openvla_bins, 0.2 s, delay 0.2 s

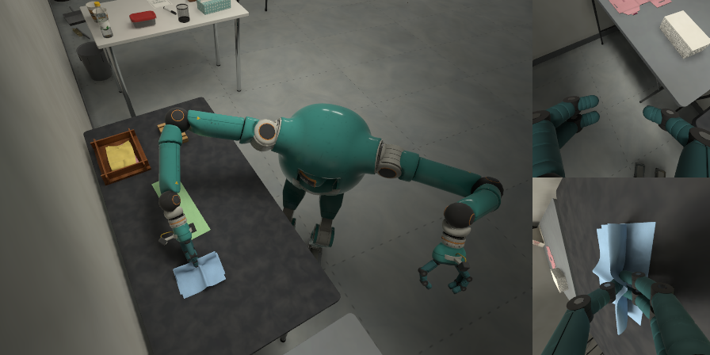R -253 299 1162, 33 93 17, -39 -4 92, 0, tips 0 -6 146, 12 5 148, -12 5 148. L 519 329 979, -7 96 28, -100 -8 1, 56, tips 0 37 134, 12 -36 136, -12 -36 136. Base. Camera 1136, 4 -62 -78

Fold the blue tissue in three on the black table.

131 123 119 137 126 131 0 128 128 128 128 128 128 128 128 128 128 128 128 128 128 128 112 128 128 128 128 128 128 128 128 128 128 128 128
